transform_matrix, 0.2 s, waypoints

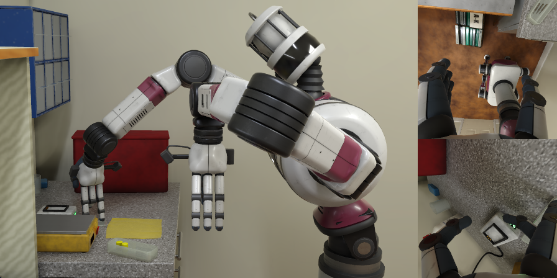R 770 -259 61, 35 -45 -82, -50 65 -57, 54, tips 0 -37 134, 23 103 128, 0 35 135, -23 101 131. L 410 180 172, 0 0 -100, 0 -100 0, 126, tips 0 76 145, 23 -74 147, 0 -74 147, -23 -74 147. Camera 449 1183 516, -4 -98 -19, -100 3 3
right matrix: -0.792 -0.500 0.350 0.770 -0.610 0.653 -0.449 -0.259 -0.004 -0.569 -0.823 0.061; gripper: 0.054; thumb: 0.000 -0.037 0.134; index: 0.023 0.103 0.128; middle: 0.000 0.035 0.135; ring: -0.023 0.101 0.131
left matrix: 1.000 0.001 -0.002 0.410 0.001 -1.000 -0.002 0.180 -0.002 0.002 -1.000 0.172; gripper: 0.126; thumb: 0.000 0.076 0.145; index: 0.023 -0.074 0.147; middle: 0.000 -0.074 0.147; ring: -0.023 -0.074 0.147

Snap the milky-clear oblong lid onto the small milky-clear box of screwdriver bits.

right matrix: -0.681 -0.597 0.425 0.779 -0.733 0.556 -0.393 -0.264 -0.002 -0.579 -0.816 0.059; index: 0.023 0.101 0.131; ring: -0.023 0.105 0.125
left matrix: 1.000 0.001 -0.002 0.411 0.001 -1.000 -0.001 0.180 -0.002 0.001 -1.000 0.172
